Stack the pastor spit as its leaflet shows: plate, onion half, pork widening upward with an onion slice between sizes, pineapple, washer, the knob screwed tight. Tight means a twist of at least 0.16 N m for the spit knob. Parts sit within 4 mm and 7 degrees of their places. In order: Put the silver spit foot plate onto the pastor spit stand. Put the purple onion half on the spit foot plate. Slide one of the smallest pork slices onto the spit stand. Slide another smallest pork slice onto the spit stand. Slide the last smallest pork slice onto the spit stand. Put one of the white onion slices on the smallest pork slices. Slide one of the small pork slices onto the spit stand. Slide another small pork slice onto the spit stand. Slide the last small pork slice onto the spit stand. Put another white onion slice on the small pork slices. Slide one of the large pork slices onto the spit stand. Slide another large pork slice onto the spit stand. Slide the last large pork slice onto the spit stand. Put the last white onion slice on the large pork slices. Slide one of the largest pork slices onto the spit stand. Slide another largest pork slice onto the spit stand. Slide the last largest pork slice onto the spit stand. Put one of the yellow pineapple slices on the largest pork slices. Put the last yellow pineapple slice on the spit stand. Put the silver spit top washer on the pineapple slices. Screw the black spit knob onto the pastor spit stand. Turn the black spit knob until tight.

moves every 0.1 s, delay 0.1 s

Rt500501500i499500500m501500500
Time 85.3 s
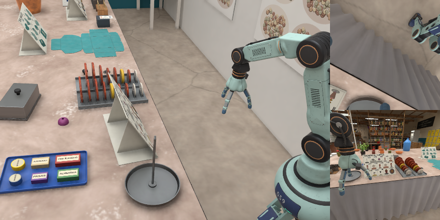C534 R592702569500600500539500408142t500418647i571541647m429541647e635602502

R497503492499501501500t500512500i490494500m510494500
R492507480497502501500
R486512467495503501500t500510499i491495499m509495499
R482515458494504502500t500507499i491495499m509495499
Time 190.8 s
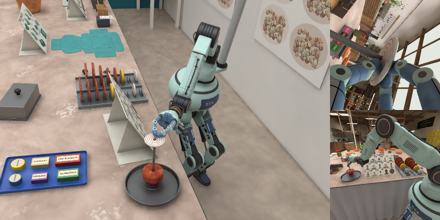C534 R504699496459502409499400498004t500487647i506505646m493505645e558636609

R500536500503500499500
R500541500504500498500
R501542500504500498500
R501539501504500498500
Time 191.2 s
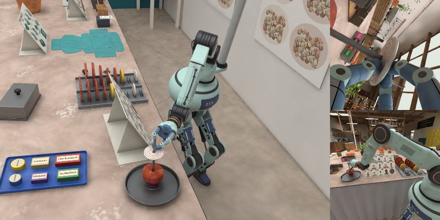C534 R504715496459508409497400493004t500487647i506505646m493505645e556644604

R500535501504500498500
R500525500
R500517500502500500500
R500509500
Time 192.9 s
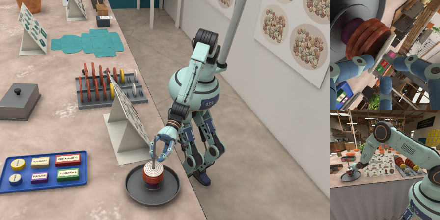C534 R507731500463542418483409461031t500473646i519512646m482511646e556642605

R506500514t500502500
R508500518
R509500524t500502500
R506497534505501499500
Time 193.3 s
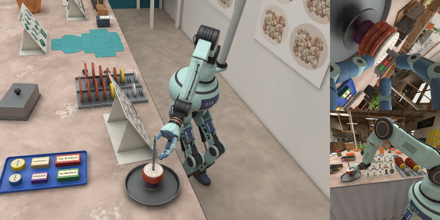C534 R510732508463542418483409461033t500475646i521513646m480512647e558638607

R501495544510502499500
R495495553513503499500
R491496559515505498500
R487497562515506498500
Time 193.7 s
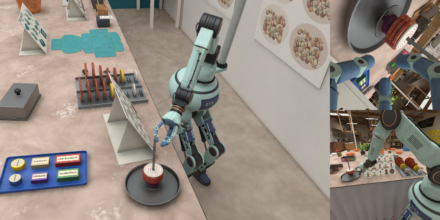C534 R510730528461555426480416449033t500476647i521513646m480512647e561627616

R484498563515506498500
R481498562515507497500
R480498561514508497500
R479498561513509497500
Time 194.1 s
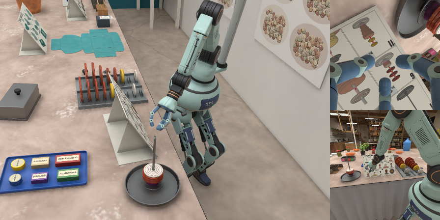C534 R502729560457572445470431434033t500476647i522513646m479512647e561613632

R479498561512509496500
R478498562512510495500
R477498561512511495500
R476499560511511494500
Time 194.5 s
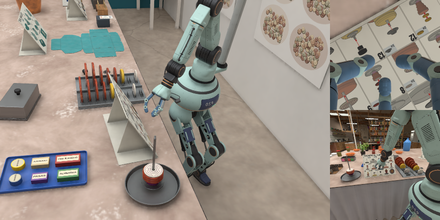C534 R494729586456582464456445429033t500476647i522513646m479512647e561607642

R475499560510511493500
R475500558509511493500
R474501558508512493500
R473501558508513492500
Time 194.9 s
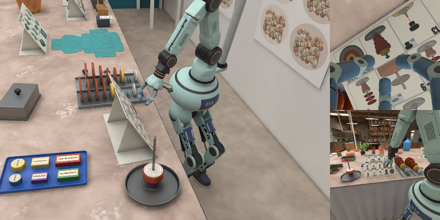C534 R486729609460589480441458431033t500476647i522513646m479512647e559605648

R473500556507513492500
R472500555506513492500
R471500555506513491500
R470499553505512491500
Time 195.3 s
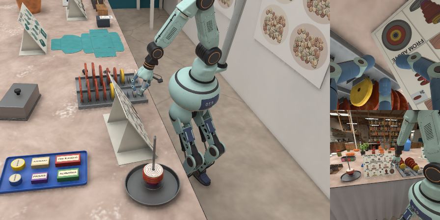C534 R474729637471596496423475442033t500476647i522513646m479512647e548605655

R469499552504512492500
R468499552503511492500
R468499551502510492500
R467498551501510493500
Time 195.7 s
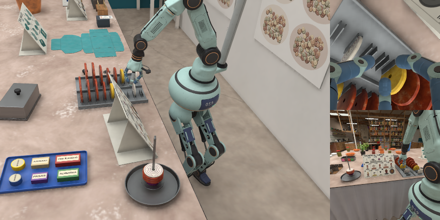C534 R461728659484599503412487455033t500476647i522513646m479512647e535608662

R467498552501509494500
R467498551500507494500
R467499550499507495500
R467500550499506496500
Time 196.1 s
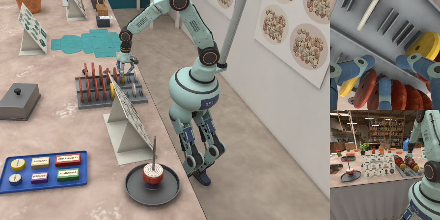C534 R449728679493600503407494464033t500476647i522513646m479512647e525612670

R467501550499505496500
R471503544499504497500
R476504538499503498500
R482504528499502499500
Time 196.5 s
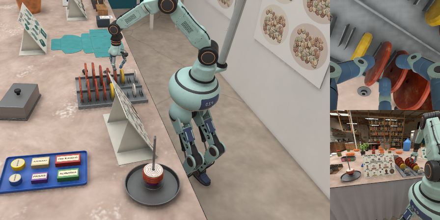C534 R437728700499600501404499471033t500476647i522513646m479512647e512621683

R488504519
R494503510500501500500
R498501503
hold
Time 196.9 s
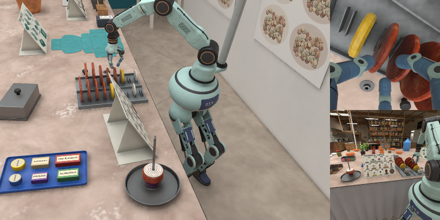C534 R432730708500600500404500473033t500476647i522513646m479512647e506626689

hold
R500512500
R500523500501500500500
R500525501
R500520501
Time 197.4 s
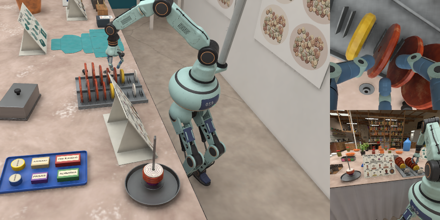C534 R432735708500600500404500473033t500476647i522513646m479512647e505628689

R500511500
hold
hold
hold
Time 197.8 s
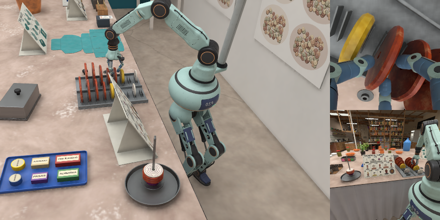C534 R432740708500600501404500473033t500476647i522513646m479512647e503630689

hold
Rt500505500i496498500m504498500
hold
Rt500505500m504498500
Rt500505500i496498500m504497500
Rt500505500i496498500m504497500
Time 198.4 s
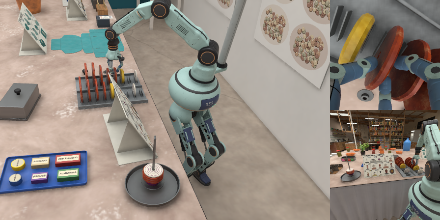C534 R432740708500600501404500473024t500481647i518511646m483510647e503630689

Rt500505500i496498500m504497500
Rt500500499i496497500m502499500
Rt500500499i496497500m500500499
Ri496497500
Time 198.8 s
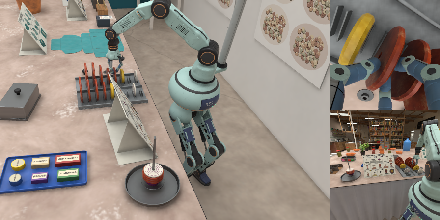C534 R432740708500600501404500473017t500484647i514509647m486508647e503630689

Ri495497500
Ri498498499m502499499
Rt500505498i495496497m506496498
Rt500509496i492494494m510494495
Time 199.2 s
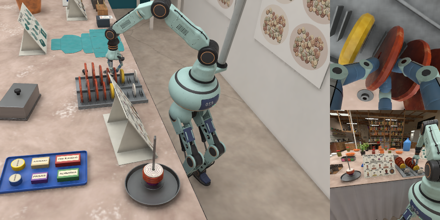C534 R432740708500600500404500473015t500483647i511507647m486508646e503630689

Rt500510496i491494494m509494495
R500494500i492494495m506495497
R500483500t500509496i495494497
R500469499i496493497m503495498
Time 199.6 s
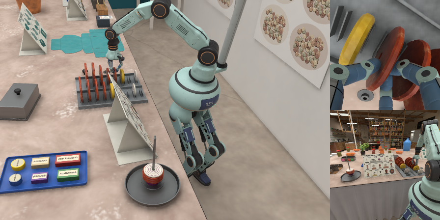C534 R432739708500600500404500473007t500485646i507506645m492506644e503630689

R501457497i497493497
R506453489500499502500
R513455475501498505500
R520462461502496508500
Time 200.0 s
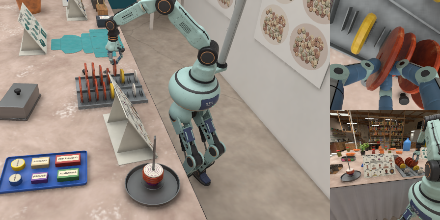C534 R433723706499600501404499473007t500485646i507506645m492506644e510622687

R526472454503495510500i497493497m502494498
R529477450502494511500
R530480450501494512500
R530481451501493512500
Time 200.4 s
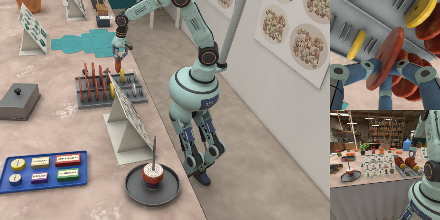C534 R443709686483599504407486465007t500485646i507505645m492506644e530608675

R531481450500492512500i498493498
R531483451499491512500
R531484450498490512500
R530485451497490512500
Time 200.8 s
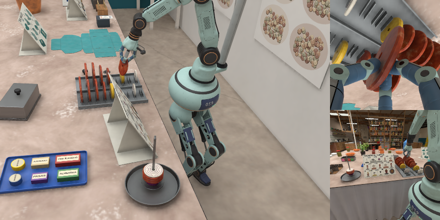C534 R456701664464593502417469455007t500485646i507505645m492505644e554600667

R530485450496489512500i499493497m501494498
R529486450495488512500
R528487449493487512500
R527487449493487511500
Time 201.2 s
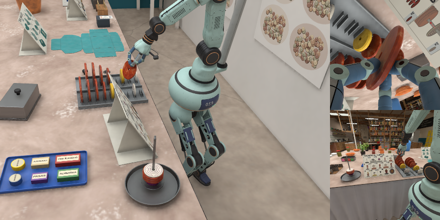C534 R470693638445583489435450443007t500484646i508505645m491505644e577598668

R526487448492487510500
R526488446491487509500
R525489445491487509500
R524489445491488508500
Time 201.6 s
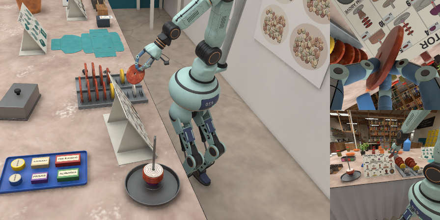C534 R479688618438573471453436439007t500484646i508505645m491505644e584597671

R524489443490488507500
R524491441489488506500
R523492440489488506500t500510495i499494498m500494498
R522493438488489505500
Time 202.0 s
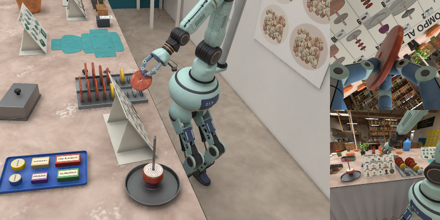C534 R489683591437558448474422444007t500484646i508505645m491505644e582598669

R521495438488490504500
R519497438488490504500
R516499439488490504500
R513501438488491503500
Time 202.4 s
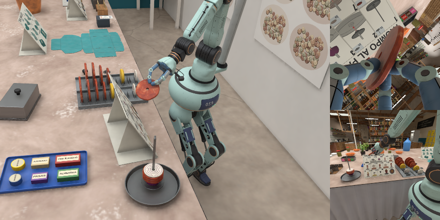C534 R498680563443544431487412455007t500484646i508505645m491505644e576600658

R511503439487492502500
R509504438486493502500
R507506439487494503500
R506508439486494503500
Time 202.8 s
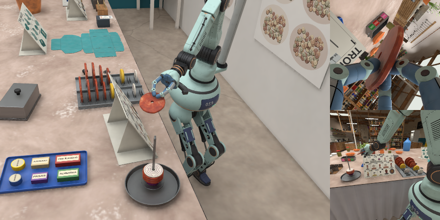C534 R502681540449530420494405469007t500484646i508505645m491505644e570605645

R505509439485494502500
R503510442485494502500
R503510448486495502500
R502509458488496502500
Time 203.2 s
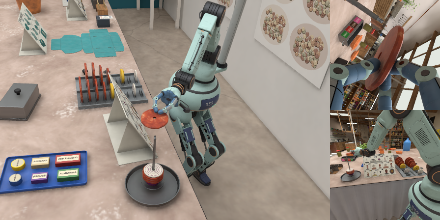C534 R505684510456508411499400492007t500484646i508505645m491505644e562622620

R501508469491497501500
R500506482495498501500
R499503493
hold
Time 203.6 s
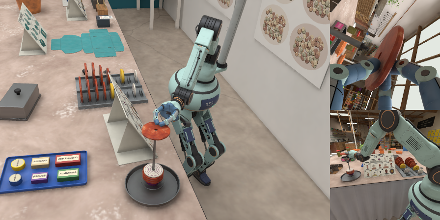C534 R506686499459497409501400502007t500484646i508505645m491505644e560629614

R498500500499500500500
hold
hold
R500502500
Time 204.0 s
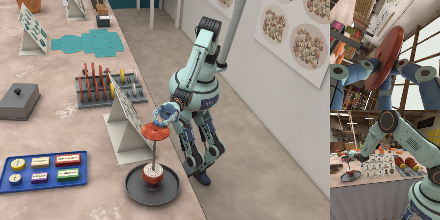C534 R506686498459496409501400503007t500484646i508505645m491505644e560630613

R500504500501500500500
R500505500
R499505501501500500500
R499506501
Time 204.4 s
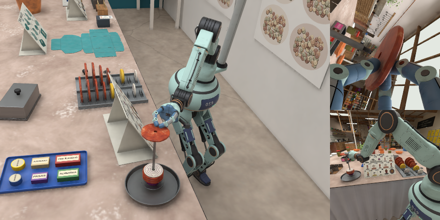C534 R506688498459497409501400502007t500484646i508505645m491505644e560630613

R499505500501500500500
R500505500
R500505500
R500506500
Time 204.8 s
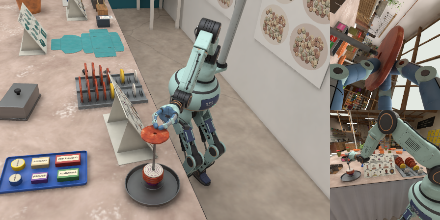C534 R505690499459499409501400501007t500484646i508505645m491505644e559631612

R500505500
R501505500
R501506500
R500506500
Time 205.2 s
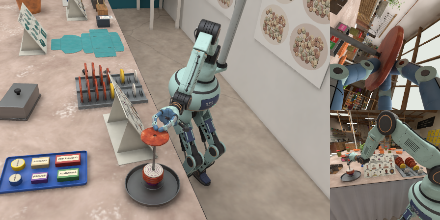C534 R505693499459498409501400501007t500484646i508505645m491505644e559633611

R500505500
R500504501
hold
R500500500
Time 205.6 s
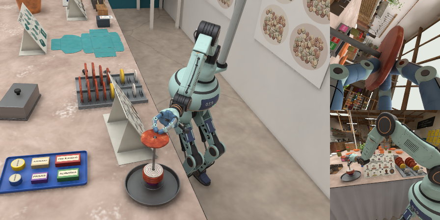C534 R505695499459499409501400501007t500484646i508505645m491505644e558634610

hold
hold
hold
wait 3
R501512500501500499500
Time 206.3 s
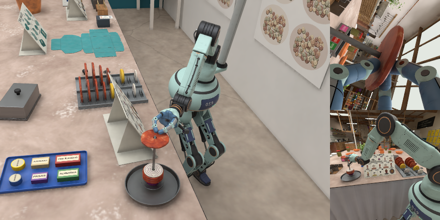C534 R505695499459499409501400501007t500484646i508505645m491505644e558634610

R501527500503500498500
R500541500504500498500
R500548500504500498500
R500550500504500498500
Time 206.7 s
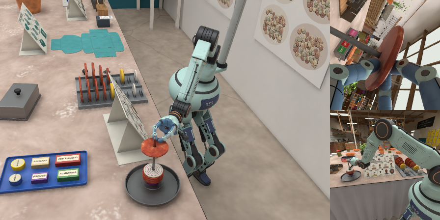C534 R505712499459505409498400496007t500484646i508505645m491505644e557642605

R501546500504500498500
R501537500504500499500
R500525501503500499500
R500512501
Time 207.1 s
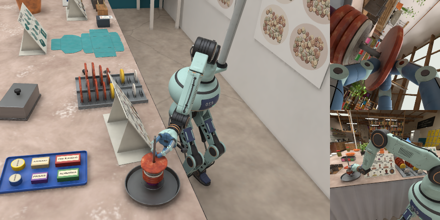C534 R506727498459510409496400491007t500484646i508505645m491505644e555650601

hold
R500500500
hold
R500500500501500500500t500508496i499496499m500496499
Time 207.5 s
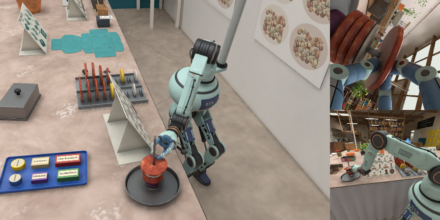C534 R506729498459511409495401490007t500484646i508505645m491505644e555652600

R500499500507500497500t500503499i500498500m500499500
R499498499514500495500t500499500i501500500m499501500
R500497501517500493500t500497500i503501500m497501500
R501497503516500493500t500495500i505502500m495502500
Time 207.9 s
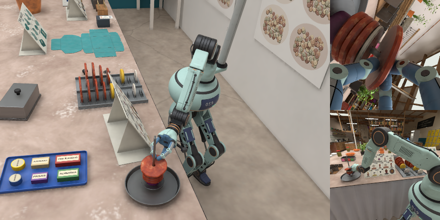C534 R505729498460525412490403477010t500482647i508506645m491506644e556648602

R502498505512500495500t500492499i512506500m490505501
R503500507508500496500t500492499i510506501
R504501509504500498500m493504502
R505500511t500497500i504502501
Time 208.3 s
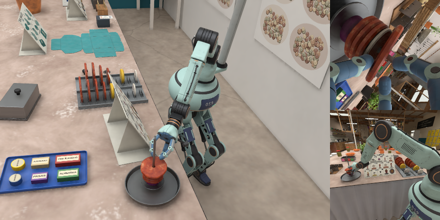C534 R507729501463541417483409462030t500473646i518511645m482510645e557641606

R507500514t500499500i502501501
R508500517t500501501
R509500521t500504500
R509500525501500500500t500504500
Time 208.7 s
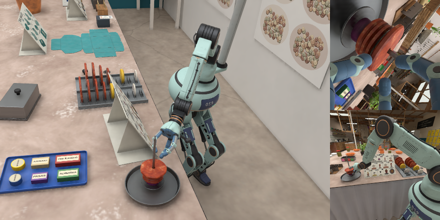C534 R510730508463542417483409462035t500472647i521512646m479512646e558637608

R504499533506501500500
R498498542511502499500
R492497551514504499500
R488497556515505499500
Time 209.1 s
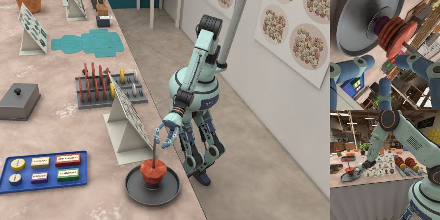C534 R511729524462551423482414453032t500476646i521512647m479512646e561628615

R485497558515505498500
R483497559514506497500
R482497557513507497500
R480496558513508498500
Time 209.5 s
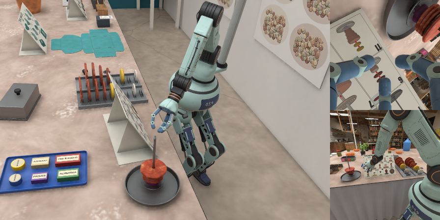C534 R504728553458568440473428436032t500476646i521512647m479512646e561614630

R479496558513508497500
R479496557512508496500
R478496557511509496500
R478496557511510496500
